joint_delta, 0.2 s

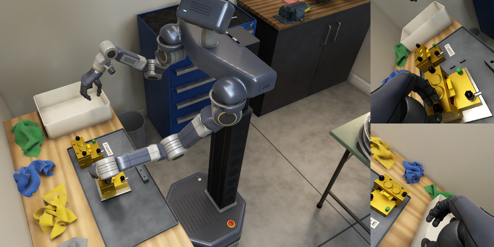R joints 82 44 -57 115 48 -93 3, 430 -367 237, 0 0 -100, 100 0 0, 29, tips 15 25 124, 24 69 125, 6 68 125, -10 40 66, -21 39 59. L joints -29 43 38 70 12 -102 -81, 526 36 123, 0 0 -100, -13 99 0, 18, tips 15 -29 124, 24 -62 125, 5 -62 126, -10 -43 56, -22 -42 51. Torso joints 645. Base. Camera 638 915 1272, -34 -62 -71, -88 48 0

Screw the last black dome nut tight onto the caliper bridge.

R500499499500499501499501t500499500i500501500m500501500r500500500l500500500 L394428561635445622743510t500504500i500495500m501494499r500502506l500502505 B500500500
